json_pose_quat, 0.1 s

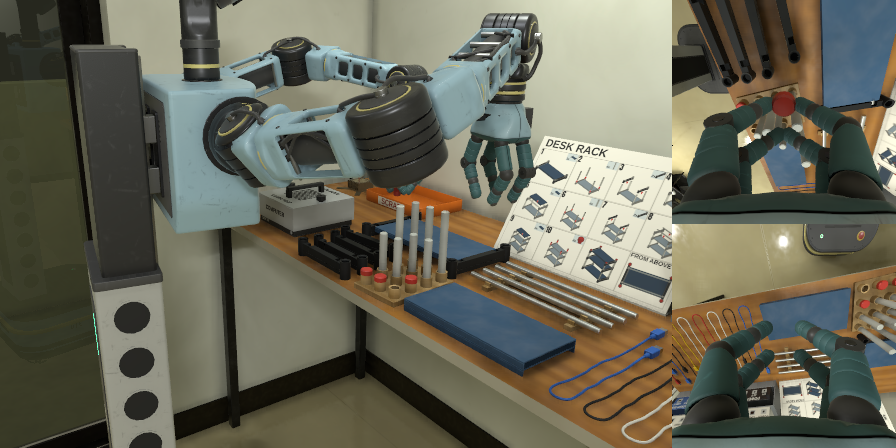R 402 -359 1060, 0 0 -100, 0 100 0, 22, tips 19 -19 131, 19 19 131, -19 19 131, -19 -19 131. L 468 16 968, -1 0 -100, 100 -3 -1, 18, tips 19 17 130, 19 -17 130, -19 -5 127, -19 5 127. Base. Camera -188 -1064 1297, 40 86 -31, 91 -42 1
{"right": {"position": [0.402, -0.359, 1.060], "rotation": [0.001, 0.000, -1.000, 0.000], "gripper": 0.022, "thumb": [0.019, -0.019, 0.131], "index": [0.019, 0.019, 0.131], "middle": [-0.019, 0.019, 0.131], "ring": [-0.019, -0.019, 0.131]}, "left": {"position": [0.468, 0.016, 0.968], "rotation": [0.004, -0.717, -0.697, 0.007], "gripper": 0.018, "thumb": [0.019, 0.017, 0.130], "index": [0.019, -0.017, 0.130], "middle": [-0.019, -0.005, 0.127], "ring": [-0.019, 0.005, 0.127]}, "base": [0.000, 0.000, 0.000]}

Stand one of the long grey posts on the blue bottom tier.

{"right": {"position": [0.402, -0.360, 1.060], "rotation": [0.000, 0.000, -1.000, 0.000]}, "left": {"position": [0.427, -0.049, 0.978], "rotation": [0.002, -0.763, -0.646, 0.004], "gripper": 0.003, "thumb": [0.019, -0.007, 0.119], "index": [0.019, 0.020, 0.107], "middle": [-0.019, 0.019, 0.111], "ring": [-0.019, -0.019, 0.111]}}
